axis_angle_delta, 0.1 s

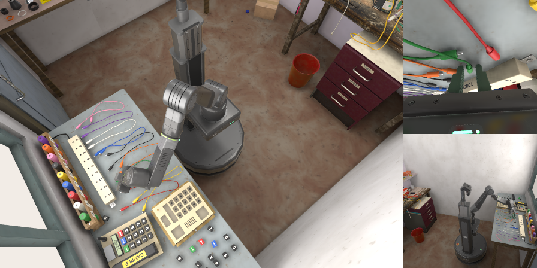R 153 -624 18, -45 -39 -80, 65 -76 0, 21. Base. Camera 617 -469 1155, -34 23 -91, 60 80 -2

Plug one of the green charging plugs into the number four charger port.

position: 0.0 0.0 0.0; rotation: -0.87 -0.28 -0.41 0.1; gripper: 0.0
